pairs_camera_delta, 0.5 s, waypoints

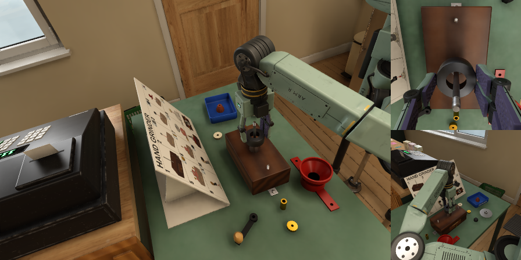R 172 8 709, 17 71 69, 94 -32 9, 54. Base. Camera 672, -17 -70 -69

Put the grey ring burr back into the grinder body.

position x=+1 y=+5 z=+6 grip=-9
